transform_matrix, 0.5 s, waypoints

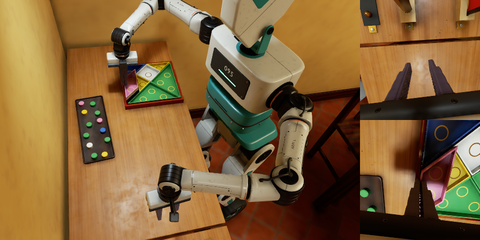R 378 -413 77, 0 0 -100, -94 35 0, 3. L 540 250 118, 0 0 -100, 97 -24 0, 40. Base. Camera 763 540 1096, -38 -49 -79, -84 53 8
right matrix: -0.351 -0.937 0.004 0.378 -0.937 0.351 0.002 -0.413 -0.003 -0.003 -1.000 0.077; gripper: 0.003
left matrix: 0.240 0.971 0.001 0.540 0.971 -0.240 0.003 0.250 0.003 0.000 -1.000 0.118; gripper: 0.040
base: 0.000 0.000 0.000

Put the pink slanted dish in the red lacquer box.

right matrix: -0.326 -0.945 -0.007 0.378 -0.945 0.326 0.003 -0.411 -0.001 0.008 -1.000 0.071; gripper: 0.000
left matrix: 0.240 0.971 0.002 0.540 0.971 -0.240 0.002 0.250 0.003 0.001 -1.000 0.118
